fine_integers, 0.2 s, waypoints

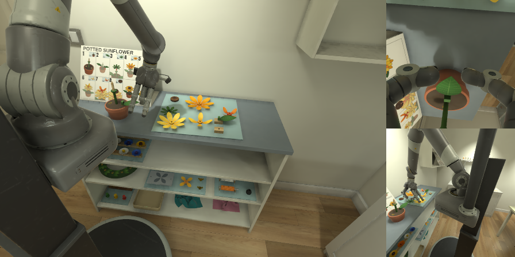R 519 107 114, -3 24 -97, -93 -35 -6, 27, tips 0 -26 158, 30 124 157, 0 24 160, -30 122 159. Base. Camera -149 -453 608, 72 31 -62, 44 -90 5
51883,10660,11363,-24312,16630,2405,2683,0,-2632,15753,3034,12410,15745,0,2381,16048,-3034,12234,15899,0,0,0

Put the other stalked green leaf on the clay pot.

53975,5375,11355,-24257,16658,377,2694,0,-2616,15759,3034,12447,15722,0,2398,16040,-3034,12449,15720,-1,0,7
